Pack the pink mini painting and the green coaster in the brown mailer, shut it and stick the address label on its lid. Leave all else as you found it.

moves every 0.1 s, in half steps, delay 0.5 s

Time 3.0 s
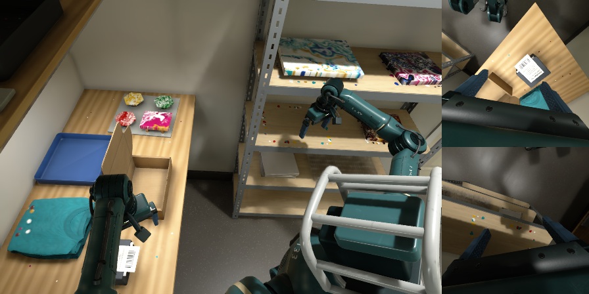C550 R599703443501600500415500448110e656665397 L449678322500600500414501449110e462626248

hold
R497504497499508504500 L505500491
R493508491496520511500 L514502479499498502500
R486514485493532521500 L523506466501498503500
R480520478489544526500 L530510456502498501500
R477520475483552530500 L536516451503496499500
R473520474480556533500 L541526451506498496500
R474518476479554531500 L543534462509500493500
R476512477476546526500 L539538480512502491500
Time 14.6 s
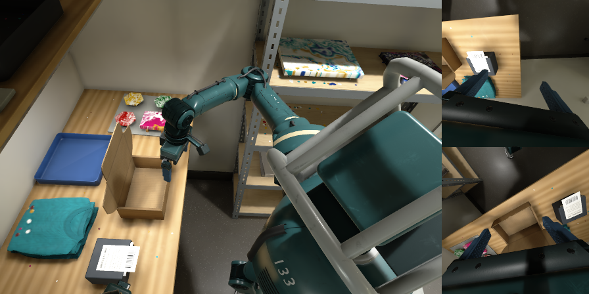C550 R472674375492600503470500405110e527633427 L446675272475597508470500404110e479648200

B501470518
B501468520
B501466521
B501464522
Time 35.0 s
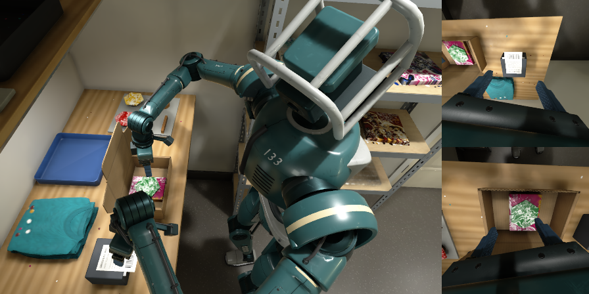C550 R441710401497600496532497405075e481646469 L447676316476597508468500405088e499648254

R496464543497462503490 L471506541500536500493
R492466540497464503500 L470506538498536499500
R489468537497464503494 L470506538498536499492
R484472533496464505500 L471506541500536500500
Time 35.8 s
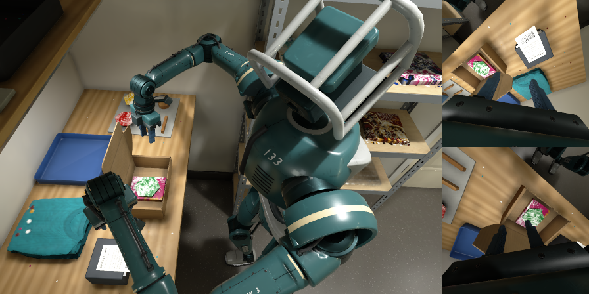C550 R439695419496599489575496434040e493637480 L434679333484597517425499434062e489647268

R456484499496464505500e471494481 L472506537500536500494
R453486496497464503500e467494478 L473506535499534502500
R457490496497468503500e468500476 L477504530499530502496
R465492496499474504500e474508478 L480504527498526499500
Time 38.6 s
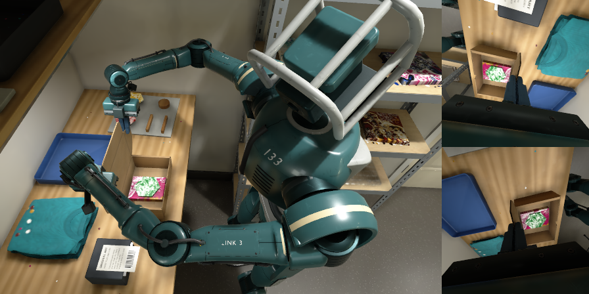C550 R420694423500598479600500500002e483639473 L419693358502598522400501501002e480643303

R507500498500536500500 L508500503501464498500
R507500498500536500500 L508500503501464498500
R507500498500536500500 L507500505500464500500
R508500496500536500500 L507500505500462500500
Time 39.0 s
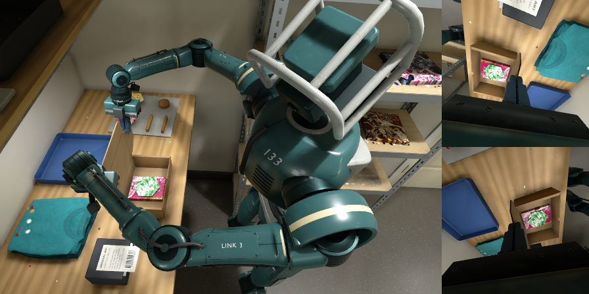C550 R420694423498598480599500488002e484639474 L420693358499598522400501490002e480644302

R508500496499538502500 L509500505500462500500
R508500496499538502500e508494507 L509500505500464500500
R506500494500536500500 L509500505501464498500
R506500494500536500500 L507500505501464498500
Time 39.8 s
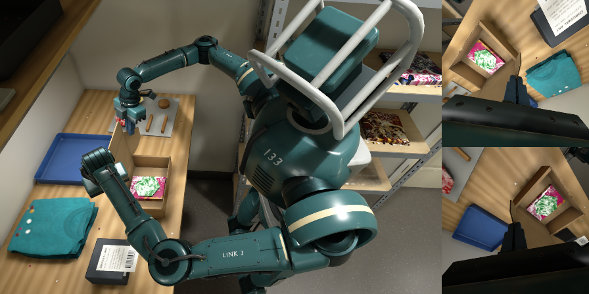C550 R423694421486598484578501438002e489638477 L423693359488598518420501439002e481648296

R509502493499536504500 L508500507501464503500
R509502493498536506500 L508500507501464503500
R507502492496536505500 L507500509503464503500
R506502494496536505500 L510500508503464503500
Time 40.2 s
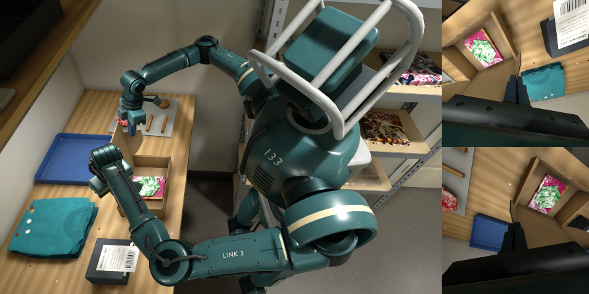C550 R425694420482598488559501419002e489638478 L424693361483598513441501420002e481649296

R509504493497534508500 L510500508504466506500
R511504493496534511500 L512502508503468510500
R517508493497532516500 L516506508504468514500
R523510495496526522500 L523508506505472521500
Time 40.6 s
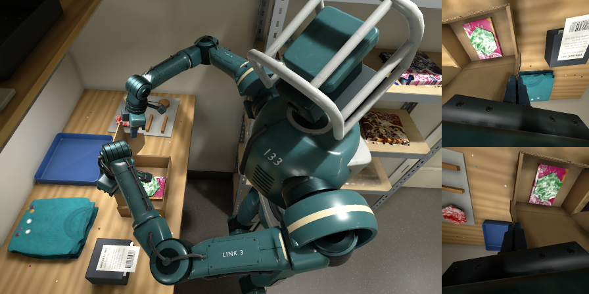C550 R427694419476597494534502406002e490639478 L426693362477597508465500406002e482649296

R525514496495520526500 L528512505506478525500
R526516499496516528500 L530512504505484527500
R530520500498510531500 L531516502504492531500
R531524502499504534500 L531518502503498533500e513522475
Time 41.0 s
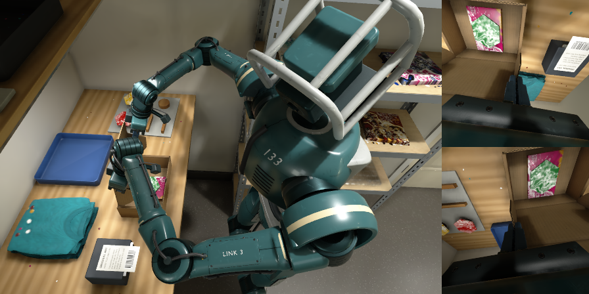C550 R429695417468595499508502400002e490640478 L428694364469595503490500400002e482652298

R531528502500502536500 L532522500503500535500e514522477
R529530502501500534500 L532524500503500535500e516526484
R527532503501500534500 L529524502503500535500
R525534502501502532500e507526498 L527526503503500533500
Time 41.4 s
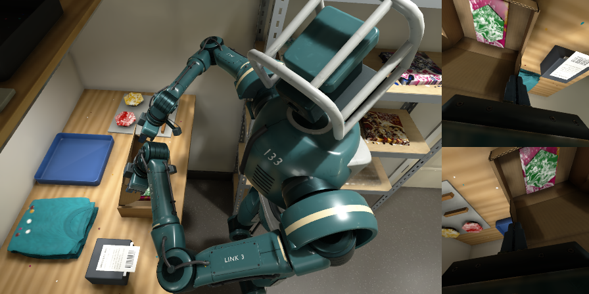C550 R434697416449586502494499400002e495641481 L434696364450586499506502400002e485657294

R523536502501502532500e501532492 L525528502503502535500
R520538503501500534500 L523530502503502535500
R518538502501500534500 L520532503503502535500
R516540503503502535500 L518534502503502535500
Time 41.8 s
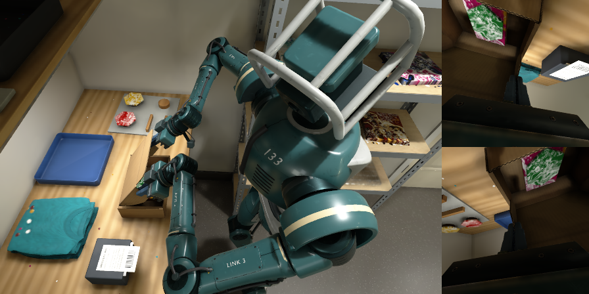C550 R441702416427568501495496400002e502643484 L441701364428569499506504400002e488663290

R512540502503502533500 L516534502503502535500e518528515
R510540501501502532500 L514534503503502535500e517526519
R506536502500502530500 L509530503502502530500e516526520
R504530501502502524500 L508524503502502524500e516522516
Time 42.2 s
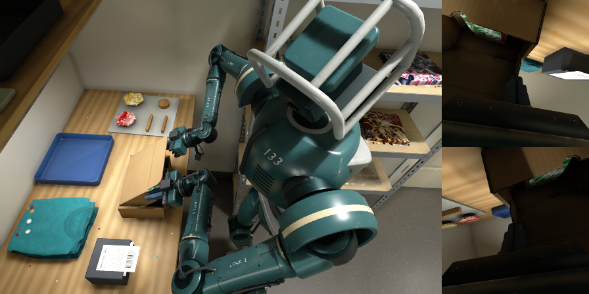C550 R447710416409542501497494400002e504653482 L446709364410544498505506400002e493671291

R500520500502502513500 L503514503501504515500
hold
L501498503
hold
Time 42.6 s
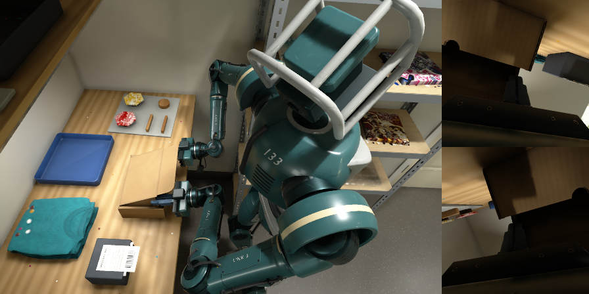C550 R449717416402520501498493400002e504662478 L449716364402522498503507400002e496676294

R497502501501500496500 L501496503501502498500
R496494501502502488500 L499488502501502490500
R493484502503502480500 L495478502500502481500
R489474502502502471500 L491470501499502472500
R487468502502502465500 L487464500501502466500e477466475
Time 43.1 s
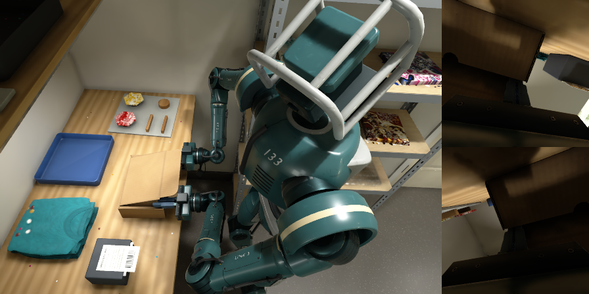C550 R450720416401510501498493400002e504668475 L449719364401513499502507400003e498680297

R483466500501500462500 L485460501500502464500
R480468502501500462516 L483462500499502466516
R480468502502502465500 L480464502501502466500
R483466500501500466514 L483464500500502468519
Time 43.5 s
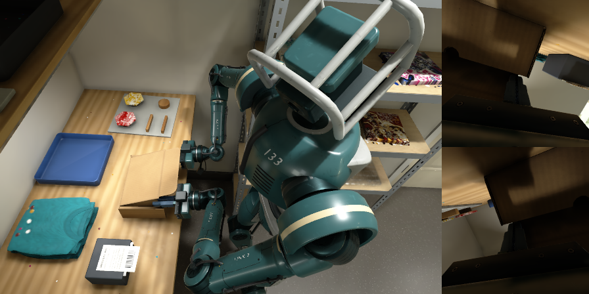C550 R449717416402518501498494400002e504664477 L449716364402521498503507400003e497678295

R502462501503496473500 L503460499498506476500e483468488
R521464505506496483500 L520460490496508486525e488472481
R526482528508506484500 L516474461503502484500e501482456
R518500551507518481500 L502490435510494476516
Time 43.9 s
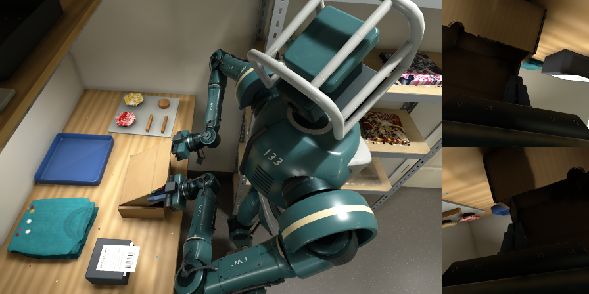C550 R446710416411545501496495400007e504652483 L446709364412547498505506400002e493671291

R509512560505526480500 L492498432512490470500
R502516560505532480500 L494498445513488469500
R497518556502532482500 L498498463516486467500
R495518551500532483500 L500496477516486467500
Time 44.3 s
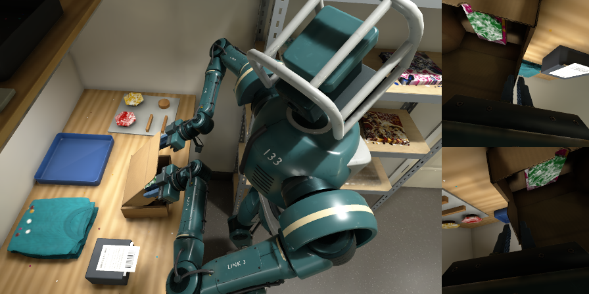C550 R447702417421561501497498400021e505644485 L446700364423563501502503400013e489665288

R489516549500532483500 L500496483513488469500
R479510548498532482503 L500494487515488469500e498490493
R459496543491530484500 L501494492515488469500e499494496
R440484538484528484503 L502492494517488470500e501498498
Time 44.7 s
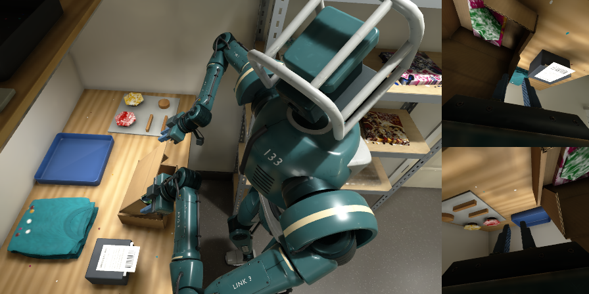C550 R449704429433572517479504402021e507640487 L446699351438578503509511401030e492663275

R431480533480526485500 L503492497519488471500
R428478530478526484505e470494488 L503492497521488471500
R429482520480526485500 L503492499523490472500
R430486507479526486508 L501492503526492475503
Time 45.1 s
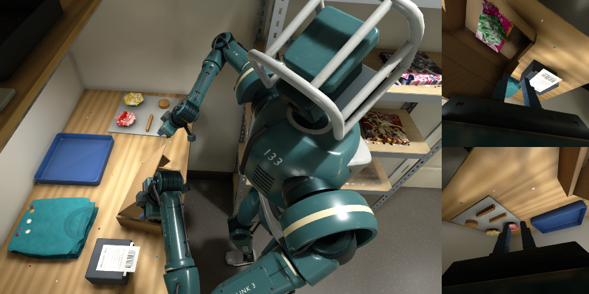C550 R447707440449580531457508410024e506640487 L447698347458590508523519405029e493662272

R432496489477526488500 L502492505527492478500
R433504472477526488510 L504492508528490480500
R434510460479526488500 L501490509530490481500
R435516450478526490512 L500490511533490484500
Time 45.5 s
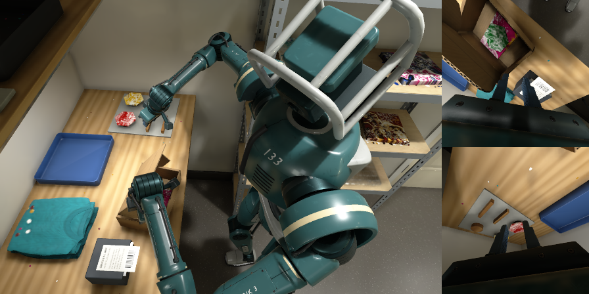C550 R432704448466589529439503421032e502638485 L447696346478596519536526411029e494662271

R434518445477526492500 L502490513534492487500
R437516444477526492512 L502490513534492487500
R446518443476526490500 L501488515534492487503
R457522442476526490512 L501488515534492489500
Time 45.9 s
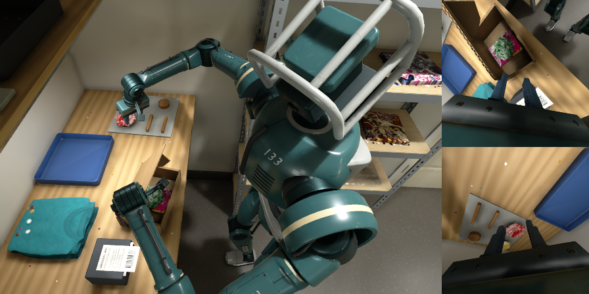C550 R417702446481596518424497435049e490642477 L448694347493592538547536420032e497665270

R471526439478524490500 L501488515534490489500
R486528438478524490511 L500488513534490489500
R498530434476524490500 L500488513534492489500
R504532434474524489511 L500488513534492489503
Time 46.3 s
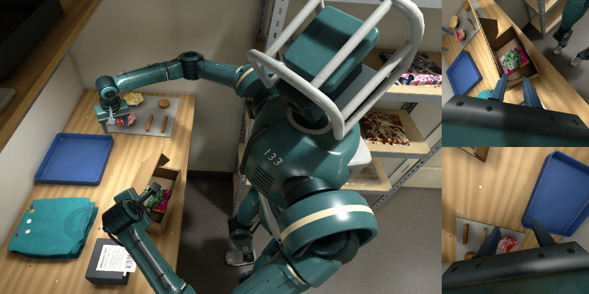C550 R403706434491600504413494452069e476647462 L448691349500580560557549435032e501671269

R505532432474524489500e497518473 L500488513534492489500
R507534431476524490511 L500486513534492489500
R507534432478524490500 L500486513534492487500
R511534434478522490500 L499486510534492487500
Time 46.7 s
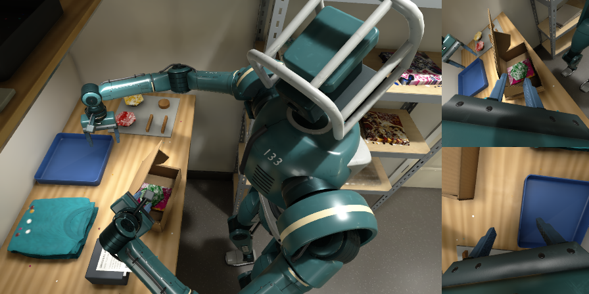C550 R396712420499599487405495471090e468651448 L448689352501562579566558453035e507677269

R513532450485512495500 L499486508531492490500
R514530465494504498500 L499488508529492491503
R510518482 L499490508524494492503
L498492506519494494500
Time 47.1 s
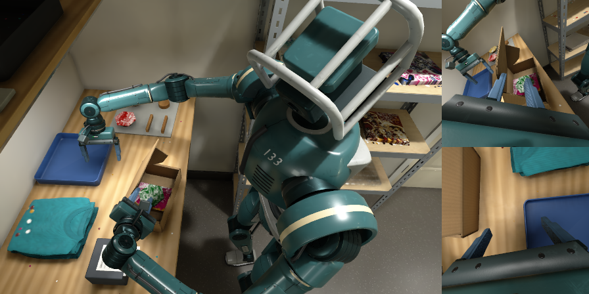C550 R397720403504594466400501492110e467657440 L448685355500536593575562476038e514686273

hold
L500500500503500499500
hold
hold
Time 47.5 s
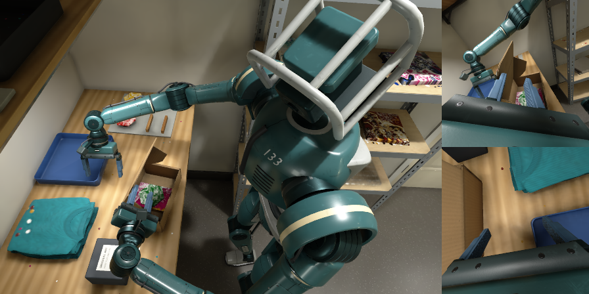C550 R400726393504591458400505500110e468661438 L448683357497516599580559493039e518690276

hold
hold
L504500482
L506498464
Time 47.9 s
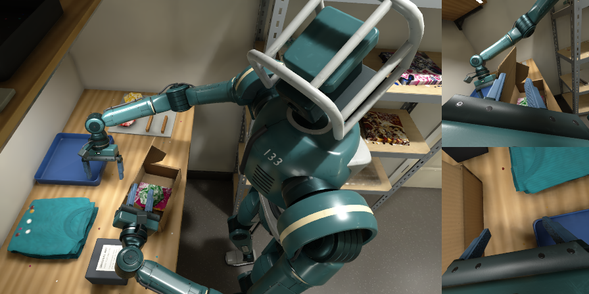C550 R401727393504591458400504500110e468662438 L447682357495507600582557500041e520692278

L497496459499506496500
L487492464499514491500
L475490474498518489500
L471488486496520488500
L477490492497518490500
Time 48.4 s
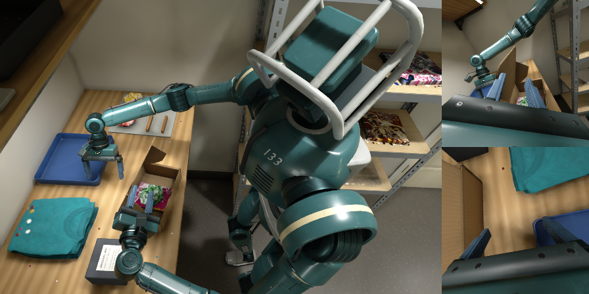C550 R400727393504591458400504500110e468662438 L448682355495507600582557500041e520692277

L485494495498512493500
L491498497
hold
L500498500500500500500
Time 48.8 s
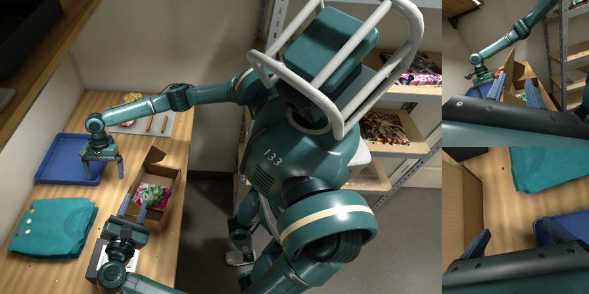C550 R400727393504591458400504500110e468662438 L444680348506508599585551491041e515687275

hold
R501500498500502500500 L499500504
R511500493500508500500 L495496515500500494500
R522500491500516500500 L492492529498498487500
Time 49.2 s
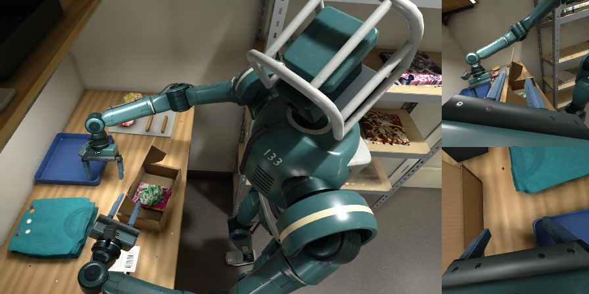C550 R400727393504591458400504500110e468662438 L441679347514509599587547484041e507682277

R532500488498520499500 L497492545498498489500
R535498485499522497500 L506494555
R532498488501516498500 L507498547501500498500
R526500492500508500500 L506500536
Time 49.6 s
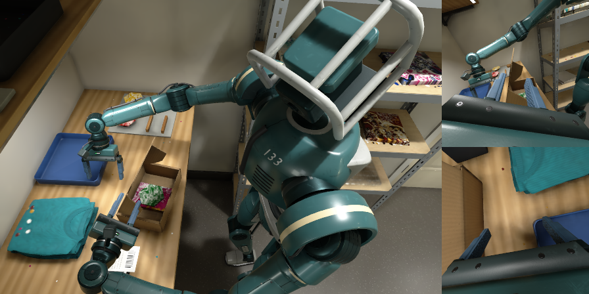C550 R401727392503591458400504501110e468662438 L441679347514509599587547483041e507682277

R515502495 L503500520
hold
hold
L501500498500500500460
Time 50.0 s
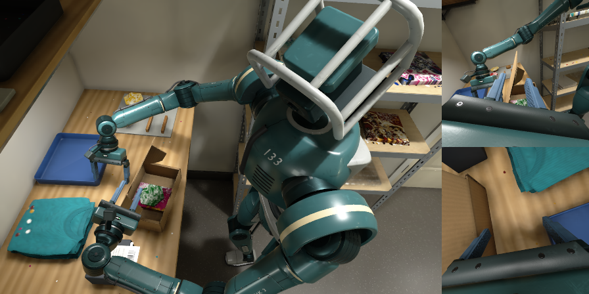C550 R408726390498591458401505516110e474665447 L441677357514508599590541483041e505682282

hold
L500500500
hold
hold
